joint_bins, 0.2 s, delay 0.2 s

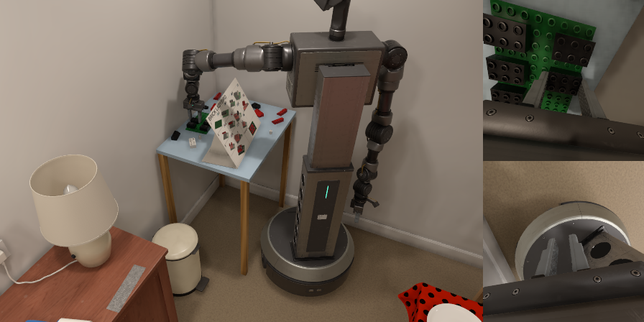R joints -3 7 -123 23 -2 -15 58, -71 -235 450, -16 0 -99, -89 43 14, 20. L joints 65 69 -105 71 -51 3 71, 396 630 825, -1 0 -100, 41 91 0, 46. Torso joints 848. Base. Camera -1472 482 2042, 77 -5 -63, -6 -100 0

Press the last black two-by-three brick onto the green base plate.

128 128 128 129 127 127 128 45 128 128 128 126 128 129 127 131 128 128 128 128
